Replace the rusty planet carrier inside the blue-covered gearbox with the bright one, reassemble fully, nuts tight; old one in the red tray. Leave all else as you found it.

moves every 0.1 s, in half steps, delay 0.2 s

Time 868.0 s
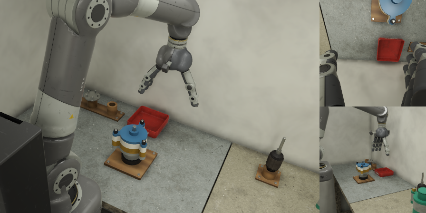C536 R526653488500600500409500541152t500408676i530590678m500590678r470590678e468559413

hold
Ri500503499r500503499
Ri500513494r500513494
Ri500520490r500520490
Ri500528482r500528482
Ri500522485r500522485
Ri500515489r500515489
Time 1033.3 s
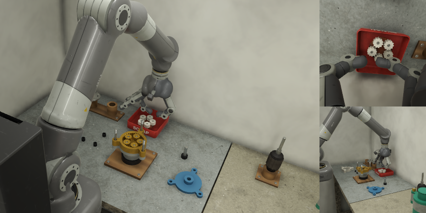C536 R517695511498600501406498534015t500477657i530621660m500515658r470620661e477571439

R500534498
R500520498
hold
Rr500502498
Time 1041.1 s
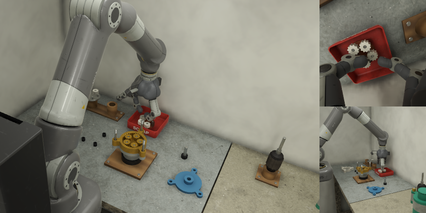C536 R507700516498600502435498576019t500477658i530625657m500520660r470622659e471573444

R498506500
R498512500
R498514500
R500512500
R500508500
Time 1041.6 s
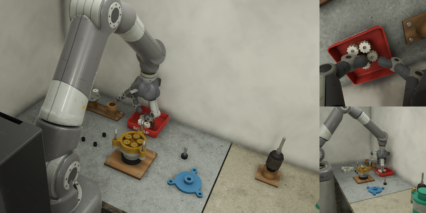C536 R507701516498600502435498576019t500477658i530625657m500520660r470622659e471573445

hold
hold
hold
Rt500505500m500495500r500503498
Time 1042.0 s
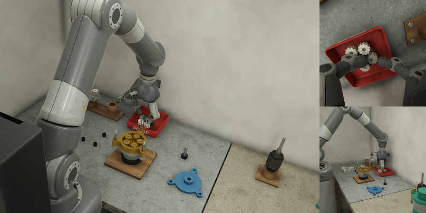C536 R506703516498600502435498576019t500477658i530625657m500520660r470622659e472574445

hold
Rm500495500
Rt500500499i500499501m500498498
Rt500501498i500497503m500494496r500498502
Rt500503497i500493506m500492495r500493506
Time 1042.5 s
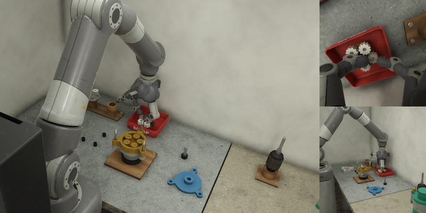C536 R506703516498600502435498576015t500480658i530625657m500519661r470624657e472574445

Rt500505497i500492507m500492496
Ri500492507r500492506
Ri500492506r500492506
Ri500492506r500492506
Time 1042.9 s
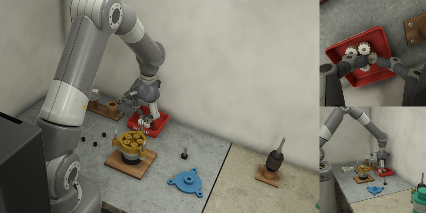C536 R506703516498600502435498576015t500479658i530619662m500518660r470619662e472574445

Ri500493505r500492505
R500492500i500493505r500492505
R500478500i500496502r500492505
R496460501r500492505
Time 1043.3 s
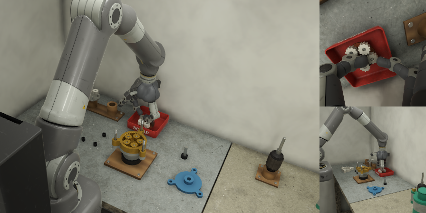C536 R506703516498600502435498576015t500479658i530610669m500518660r470609669e472574445

R489444505r500492505
R470440514
R442448525
R417466538
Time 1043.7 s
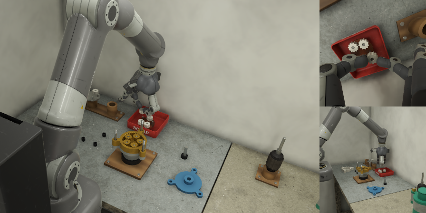C536 R505693517498600502435498576015t500479658i530602674m500518660r470600674e470571442

R398484546i500507496r500500499
R389496549
R389500549
R387500548r500497501
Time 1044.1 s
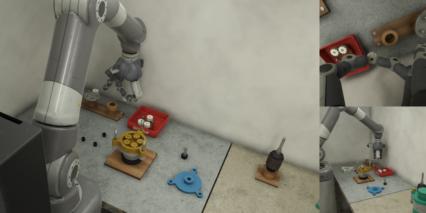C536 R485687525498600502435498576015t500479658i530603674m500518660r470597676e463570441

R387500548
R396500545
R413502537
R438506526e471514521
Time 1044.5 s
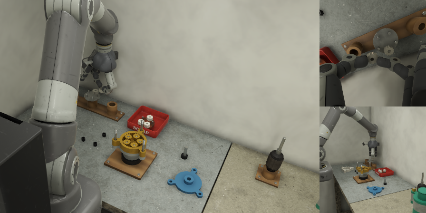C536 R460687536499600501435498576015t500479658i530607671m500518660r470595676e455572447

R466516514
R485516506
R498510502
hold
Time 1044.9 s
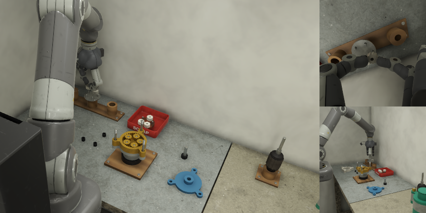C536 R448689541499600501435498576015t500479658i530607671m500518660r470595676e449576451

hold
R500508498
R498518498
R498524498
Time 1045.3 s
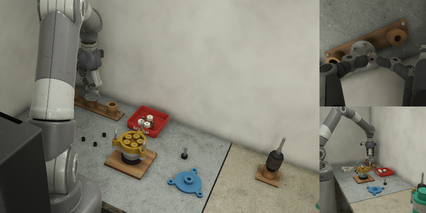C536 R448690541498600502435498576015t500479658i530607671m500518660r470595676e449576452

R498522500
R500512500
hold
R500500498
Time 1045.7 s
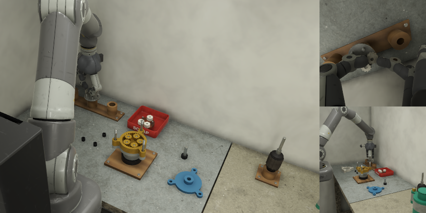C536 R448695541498600502435498576015t500479658i530607671m500518660r470595676e449577453

hold
R500500500t500504498m500494498
Rt500501499i500501500m500498499
Rt500499500m500501500
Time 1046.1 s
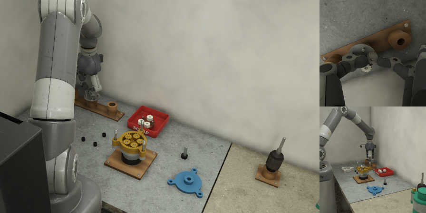C536 R448695541498600502435498576015t500479658i530607671m500518660r470595676e449577453

Rt500498500m500502500
hold
Rt500499500i500506496r500510495
Ri500511492r500519489
R500498500i500513491r500520488
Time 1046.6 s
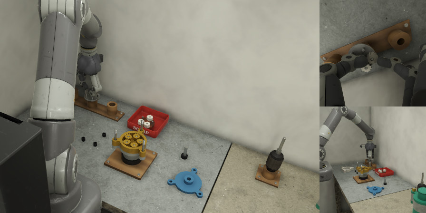C536 R448695541498600502435498576018t500478658i530607671m500519660r470595676e449577454

R502484498i500511491r500519487
R508470497i500508493r500513490
R532462488500498500500r500509493
R559464479500496500500r500505496
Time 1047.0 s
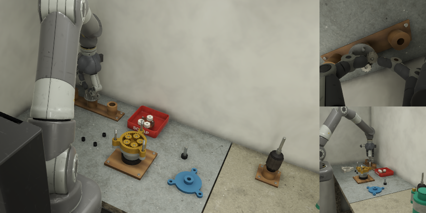C536 R448694541498600502435498576019t500477658i530620661m500520660r470615664e449577453

R589478467500492500500i500505496
R608494459498490500500
R618500456498490500500i500505496
R620500457500490500500i500502498
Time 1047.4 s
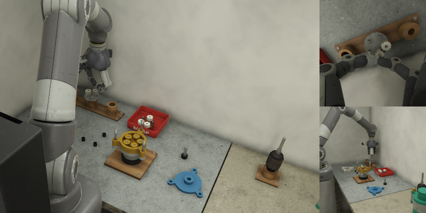C536 R460687536498600502432497574019t500477658i530620661m500520660r470624657e454573447

R618500456500490500500
R616502456500490500500i500501499
R614508456498490500500
R610514459498490498500i500503497
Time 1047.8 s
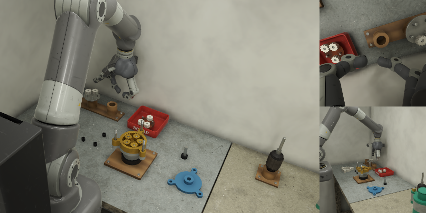C536 R487687527498600502427497568019t500477658i530623659m500520660r470624657e464570442

R585536468500494498500
R557558479500496500500
R530556490i500503497e515518524
R510540497
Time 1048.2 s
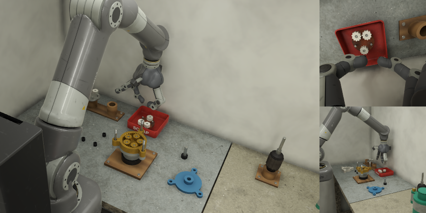C536 R510691518498600501422497563019t500477658i530623659m500520660r470624657e473572441

R500520498
hold
hold
hold
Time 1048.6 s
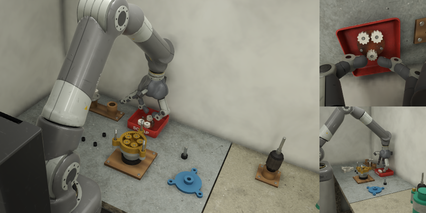C536 R514700517498600501421498562019t500477658i530622659m500520660r470624657e476575445

R498504502
R498510502
R500514502
R500512500
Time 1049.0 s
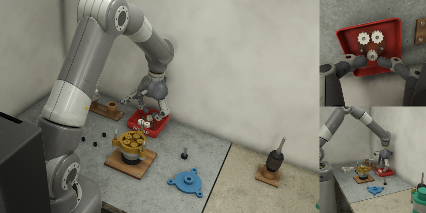C536 R514700517498600501421498562019t500477658i530622659m500520660r470624657e476575445

R500506500
R500502500
hold
hold
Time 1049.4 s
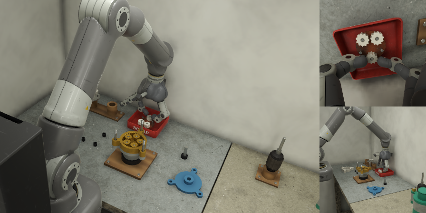C536 R513703517498600501421498562019t500477658i530622659m500520660r470624657e476576446

Rt500504500i500502498m500495500
Rt500505500
Rt500505500m500495500
Rt500500499m500498499
Rt500501498i500502498m500495497r500498502
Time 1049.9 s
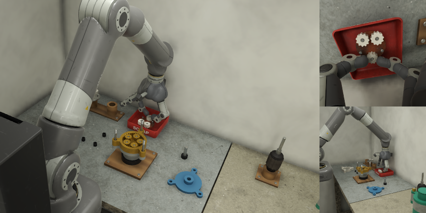C536 R513703517498600501421498562015t500479658i530621660m500518661r470624657e476576446

Rt500503497i500498502m500493495r500493506
Ri500494505m500492496
Rt500505498i500492506m500492496r500492506
Ri500491506r500492506
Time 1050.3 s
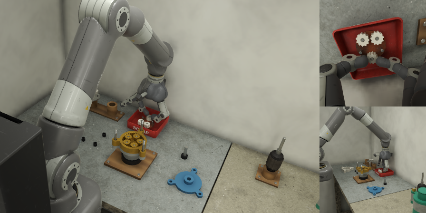C536 R513703517498600501421498562014t500479658i530619662m500516660r470621660e476576446

Ri500493505r500492506
Ri500492505r500492505
R500498500i500492505r500492505
R500486500r500492505
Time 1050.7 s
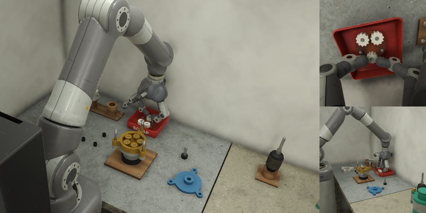C536 R513703517498600501421498562014t500479658i530610668m500516660r470612667e476576446

R500472500i500495503r500492505
R494454501500496500500i500496502r500492505
R483444506500490500500
R460444515500480500500
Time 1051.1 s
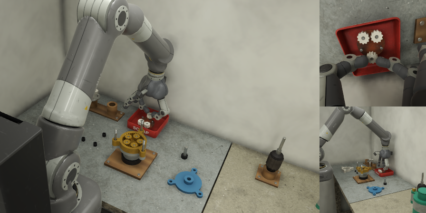C536 R513699517498600501421498562014t500479658i530602673m500516660r470602673e476575445

R437452522500470500500i500497501r500499500
R413470531500458500500
R399488538500448500500
R390500541498444500500i500497501r500498500
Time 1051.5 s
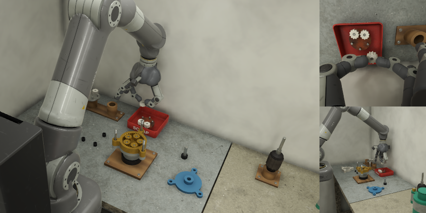C536 R503687521498600502411498546014t500479658i530599675m500516660r470598676e471571441

R390500541498446500500
R390500539500446500500r500497501
R393500537502448502500
R407500533502454502500
